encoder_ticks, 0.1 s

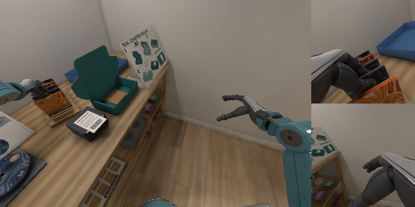R joints -5 22 31 144 38 -71 53, 446 -335 126, 53 50 -69, 78 -61 15, 96, tips 15 -12 123, 21 106 124, 4 106 125. L joints 95 66 -94 89 40 -47 88, 660 454 113, 37 -11 -92, -77 -59 -24, 1, tips 16 -39 125, 23 -55 126, 5 -55 125. Torso joints 230. Base. Camera 179 -11 484, 68 -10 -73, -14 -99 0
1995,2303,2396,3685,2485,1244,2654,96,15,-12,123,21,106,124,4,106,125,3134,2802,976,3059,2501,1516,3044,1,16,-39,125,23,-55,126,5,-55,125,230,0,0,2048

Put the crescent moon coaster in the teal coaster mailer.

1994,2303,2396,3685,2486,1244,2653,96,15,-12,123,21,106,124,4,106,125,3146,2805,983,3063,2515,1505,3027,0,19,-69,110,19,-36,117,5,-46,121,230,0,0,2048
